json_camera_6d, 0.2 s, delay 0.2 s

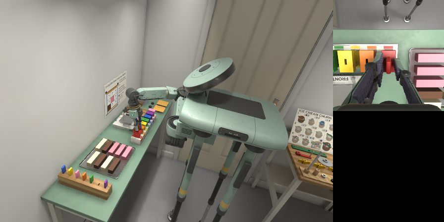R -197 110 1319, 6 87 48, -27 48 -83, 22. Base. Camera 947, 14 -84 -53
{"arm": {"position": [-0.197, 0.110, 1.319], "rotation": [0.960, 0.078, -0.268, -0.272, 0.480, -0.834], "gripper": 0.022}, "base": [0.000, 0.000, 0.000]}

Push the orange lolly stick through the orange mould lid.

{"arm": {"position": [-0.196, 0.100, 1.312], "rotation": [0.961, 0.079, -0.266, -0.271, 0.480, -0.834], "gripper": 0.022}, "base": [0.000, 0.000, 0.000]}
